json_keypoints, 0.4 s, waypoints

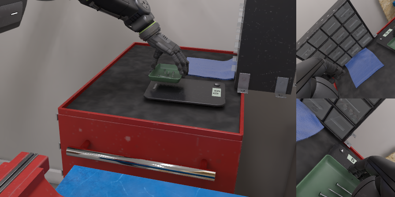R 620 53 57, 4 0 -100, 100 -1 4, 81, tips 12 -12 103, 18 89 104, 3 86 106, -11 87 102, -24 82 88. L 439 295 288, 0 0 -100, -100 0 0, 81, tips 13 10 103, 18 -89 104, 3 -90 105, -11 -90 102, -24 -88 86. Camera 793 -891 401, -22 88 -41, 97 25 3
{"right": {"points": [615.3, 53.4, 176.5, 569.5, 54.0, 54.8, 670.0, 52.7, 58.5], "thumb": [12.4, -11.6, 102.6], "index": [17.5, 89.0, 104.0], "middle": [3.4, 85.7, 105.5], "ring": [-10.7, 86.9, 101.8], "little": [-23.5, 82.5, 88.1]}, "left": {"points": [439.1, 295.1, 408.0, 388.6, 295.0, 288.0, 489.2, 295.0, 287.9], "thumb": [12.6, 10.3, 103.3], "index": [17.7, -89.0, 104.3], "middle": [3.4, -89.5, 105.3], "ring": [-10.6, -90.1, 102.1], "little": [-23.7, -87.9, 85.8]}}

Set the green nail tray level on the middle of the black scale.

{"right": {"points": [671.2, 33.7, 157.3, 631.1, 34.6, 35.3, 722.4, 33.3, 39.6], "thumb": [9.6, 7.2, 105.7], "index": [17.2, 78.5, 106.9], "middle": [4.2, 76.2, 106.2], "ring": [-10.9, 80.8, 102.8]}, "left": {"points": [438.8, 295.0, 408.0, 388.4, 295.0, 288.0, 489.0, 295.0, 287.9]}}
